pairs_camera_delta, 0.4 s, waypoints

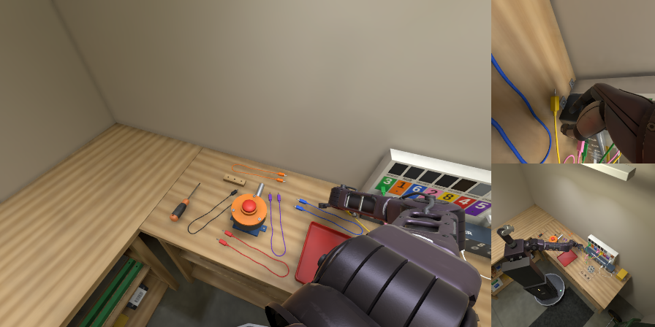R 424 186 779, 50 77 40, 49 -63 60, 13, tips 13 21 105, 13 57 106, 5 37 62, -8 34 55, -18 33 50. Base. Head -37 46. Camera 727, 1 -69 -72

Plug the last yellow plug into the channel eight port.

position x=+0 y=+4 z=+3 grip=-8 thumb thumb_x=+0 thumb_y=+5 thumb_z=-1 index index_x=+1 index_y=-7 index_z=-2 middle middle_x=+0 middle_y=+0 middle_z=+0 ring ring_x=+0 ring_y=+0 ring_z=-1 little little_x=+0 little_y=+0 little_z=+0 | base forward=+0 left=+0 turn_left=+0.0
